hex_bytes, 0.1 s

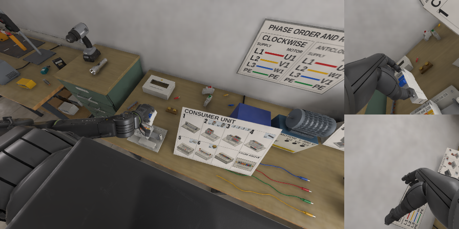R 502 22 156, -16 -8 98, 97 15 17, 81, tips 13 -10 103, 18 89 104, 3 89 105, -11 90 102, -24 88 86. L -108 539 334, 8 96 28, -37 28 -88, 27, tips 13 -11 104, 12 -63 105, 6 -38 52, -8 -36 47, -18 -35 43. Base. Head 22 58. Camera 1516, 0 85 53, 100 0 0

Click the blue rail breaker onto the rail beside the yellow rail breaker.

8027FE7F68008008000008008008008008008008008008008008008008008008008028057FC800800800DCA8008008008008008008008008008008008008008008007807F6800800800
